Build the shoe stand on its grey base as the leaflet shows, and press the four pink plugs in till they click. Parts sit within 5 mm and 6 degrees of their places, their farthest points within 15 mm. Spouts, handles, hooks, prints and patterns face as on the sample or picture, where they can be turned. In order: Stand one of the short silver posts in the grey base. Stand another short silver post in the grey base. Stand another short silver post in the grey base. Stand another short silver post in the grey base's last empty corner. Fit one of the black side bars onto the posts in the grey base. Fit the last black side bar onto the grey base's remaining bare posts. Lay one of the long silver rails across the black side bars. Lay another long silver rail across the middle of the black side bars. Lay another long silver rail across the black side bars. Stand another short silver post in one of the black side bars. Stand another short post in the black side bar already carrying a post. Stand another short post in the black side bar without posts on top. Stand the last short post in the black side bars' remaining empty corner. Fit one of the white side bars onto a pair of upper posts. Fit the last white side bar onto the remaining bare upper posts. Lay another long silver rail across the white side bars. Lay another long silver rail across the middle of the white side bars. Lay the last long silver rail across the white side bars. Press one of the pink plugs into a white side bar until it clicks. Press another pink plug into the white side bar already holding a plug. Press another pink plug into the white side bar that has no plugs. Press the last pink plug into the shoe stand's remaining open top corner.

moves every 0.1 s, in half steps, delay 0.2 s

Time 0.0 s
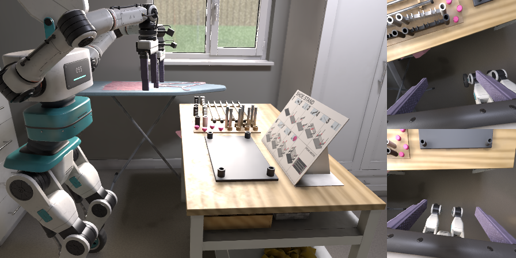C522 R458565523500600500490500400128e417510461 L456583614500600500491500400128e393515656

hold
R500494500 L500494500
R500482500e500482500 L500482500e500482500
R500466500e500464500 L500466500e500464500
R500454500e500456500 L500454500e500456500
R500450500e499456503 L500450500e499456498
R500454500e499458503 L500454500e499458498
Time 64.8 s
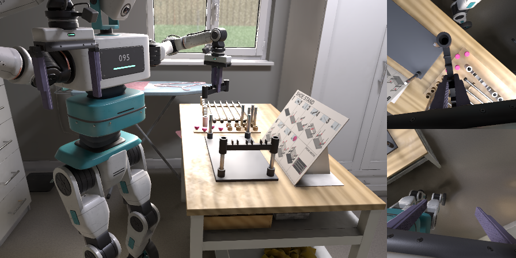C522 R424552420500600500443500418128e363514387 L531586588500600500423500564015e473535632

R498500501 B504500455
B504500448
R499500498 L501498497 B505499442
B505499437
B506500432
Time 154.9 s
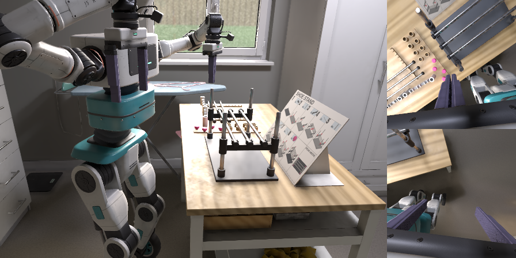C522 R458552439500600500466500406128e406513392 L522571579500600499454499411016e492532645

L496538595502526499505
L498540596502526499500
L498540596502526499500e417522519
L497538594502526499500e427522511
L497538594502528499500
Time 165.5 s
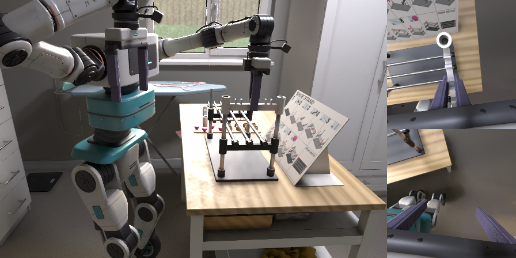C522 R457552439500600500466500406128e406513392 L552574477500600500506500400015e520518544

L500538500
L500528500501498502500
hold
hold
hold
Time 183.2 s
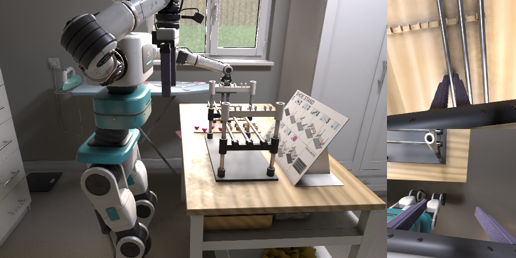C522 R483552454500600500496500400128e449514394 L551637668500600500400500495012e482549647

hold
hold
L500474500
L499444498
L500420485e485460517
L502408469e485458515
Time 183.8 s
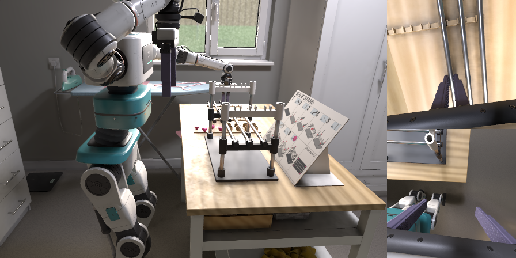C522 R483552454500600500496500400128e449514394 L551632667500600500400500495012e480547649

L504408453e489464511
L505412444e494466507
L504414440
L505412438
L505412439
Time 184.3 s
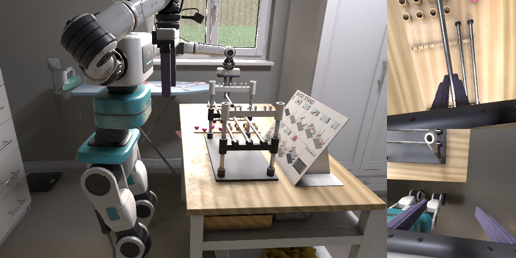C522 R483552454500600500496500400128e449513394 L552606655500600500400500495012e477536652

L506412441
L504412442
L505414439e517462482
L505414438e521460478
L506414435
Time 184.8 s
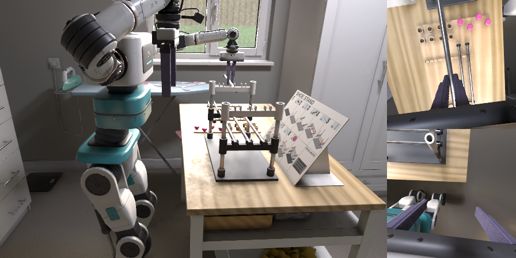C522 R483552454500600500496500400128e449514394 L553582638500600500400500495012e480528649

L506424430
L507434422
L509452410
L509468401500498500500e535474458
L509482395e526470459
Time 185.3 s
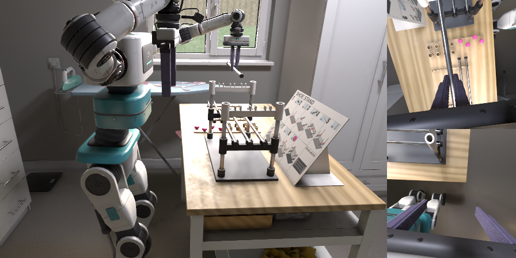C522 R483552454500600500496500400128e449513394 L555562617500600500400500495012e488520640

L509490395e528474456
L509494395e532482450
L509494395e534488445
L509494395e532490441
L509496395e532490435
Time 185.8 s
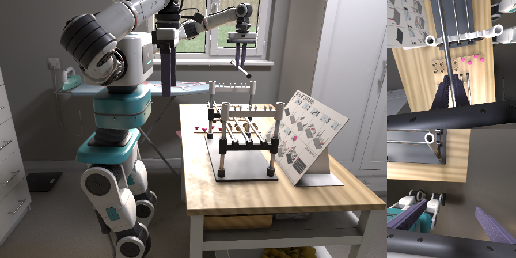C522 R483552454500600500496500400128e449513394 L557559587500600501400500494012e497513626

L508498393e531490429
L511502394e528494426
L509508395e525498423
L509514395e521502420
L510518397e517504415
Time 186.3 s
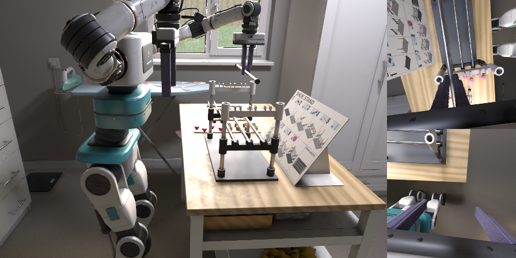C522 R483552454500600500496500400128e449513394 L560559557499600501400499494012e506511605

L510520397499498498500e515508410
L508522399e508510408
L509520406e501510407
L506516424
L504512446
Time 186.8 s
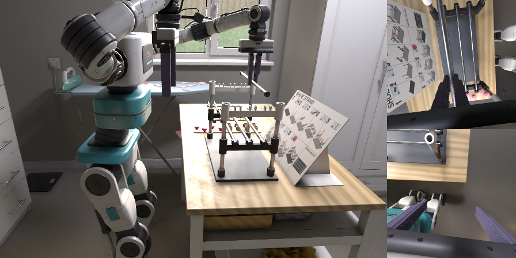C522 R483552454500600500496500400128e449513394 L562565529499600500400499493012e509514579

L504506472
L501502493498500501500
hold
hold
L496510502
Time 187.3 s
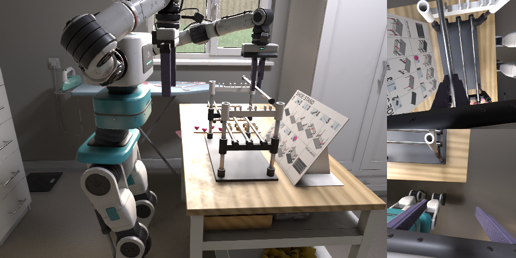C522 R483552454500600500496500400128e449514394 L563567522500600500400500493012e508515570

L494522500
L496526502
L500522500
L501520502
L499520503502500499500
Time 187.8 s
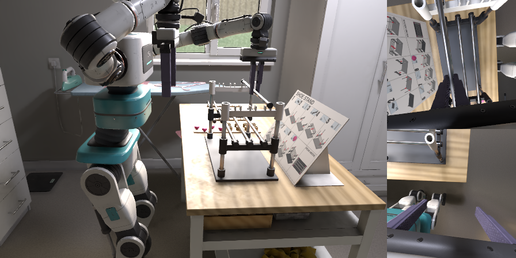C522 R483552454500600500496500400128e449514394 L562572522499600500400499493012e509518574

L501522502
L501522502503500501500
L501518502
hold
hold
